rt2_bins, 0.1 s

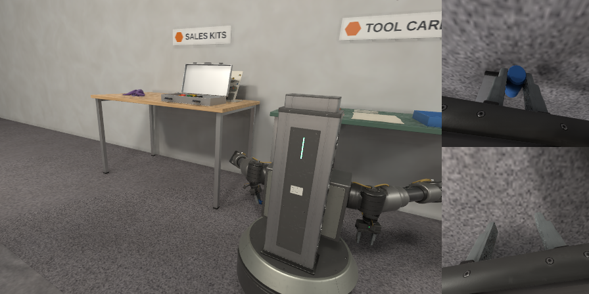R 330 -304 164, -1 0 -100, -34 94 0, 60. L 559 407 76, -2 -37 -93, 100 -6 0, 25. Base. Camera -1048 -160 1007, 83 48 -28, 51 -86 4

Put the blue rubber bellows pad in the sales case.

0 128 128 128 128 128 128 117 118 133 138 130 128 129 203 128 128 128
